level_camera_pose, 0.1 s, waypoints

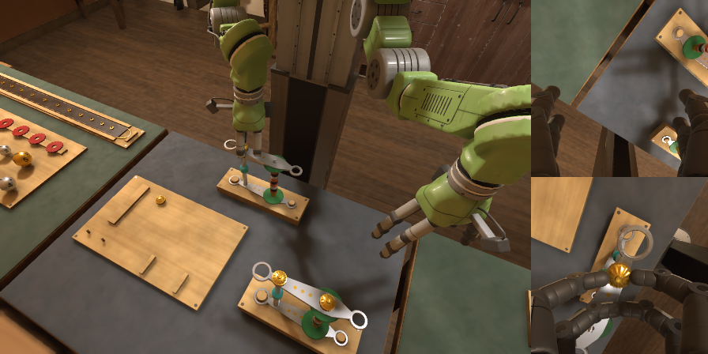R -31 511 509, -1 100 -1, 1 1 100, 19, tips 18 -17 131, 18 18 131, -18 5 129, -18 -5 129. L 279 459 247, 0 100 0, -99 0 -16, 126, tips 18 74 147, 18 -74 147, -18 -74 147, -18 74 147. Base. Camera 1540, 1 77 64, 100 -1 0
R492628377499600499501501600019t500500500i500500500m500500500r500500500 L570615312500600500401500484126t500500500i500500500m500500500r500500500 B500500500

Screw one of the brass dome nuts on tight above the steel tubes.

R491628375500600500553500585003t500522486i500469476m500474477r500526477 B499500500
